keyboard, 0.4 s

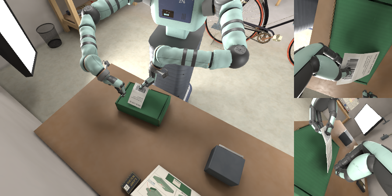R -146 615 443, 20 96 -18, 84 -27 -47, 0, tips 11 34 103, 18 40 105, 3 41 105. L -56 614 479, -79 42 -46, -23 -88 -42, 0, tips 13 -36 104, 17 -44 105, 4 -43 104. Base. Camera 761, -4 83 56, 100 5 0

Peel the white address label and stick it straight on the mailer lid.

R> d4 f2 s2 L> a2 f6 s4 k3 q1 l6
